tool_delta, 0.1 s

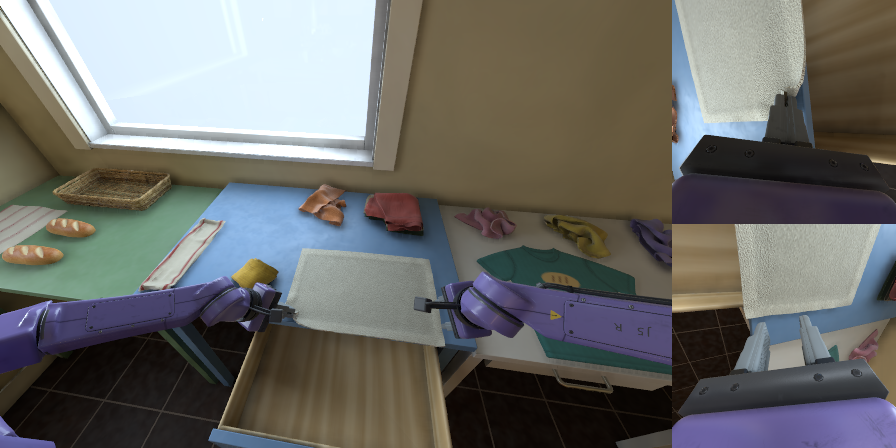R 246 517 287, 5 91 42, -12 -42 90, 40. L -125 597 338, 50 80 34, -40 56 -72, 3. Base. Head 9 41. Camera 1454, 0 66 75, 100 0 0

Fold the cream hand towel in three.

R510519498510503484500 L499501497493503518497 B500500500
